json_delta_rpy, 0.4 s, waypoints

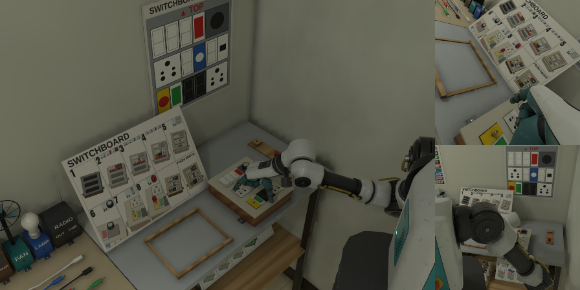R 434 -326 92, 12 0 -99, 99 2 12, 71, tips 16 -12 123, 15 105 124, 7 44 74, -10 41 66, -21 39 59. Base. Camera 237 612 1051, 25 -74 -63, -95 -32 0

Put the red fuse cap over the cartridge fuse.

{"arm": {"position": {"x": -2.0, "y": -36.8, "z": 7.7}, "rotation": {"roll": -0.2, "pitch": 0.8, "yaw": -10.8}, "grip": 0.42, "thumb": {"thumb_x": -0.3, "thumb_y": 21.9, "thumb_z": 1.7}, "index": {"index_x": 0.0, "index_y": -24.3, "index_z": 2.0}, "middle": {"middle_x": 0.0, "middle_y": 0.0, "middle_z": 0.1}, "ring": {"ring_x": -0.1, "ring_y": 0.0, "ring_z": 0.1}, "little": {"little_x": -0.4, "little_y": 0.1, "little_z": -0.5}}, "base": {"forward": 0.0, "left": -0.2, "turn_left": 0.0}}
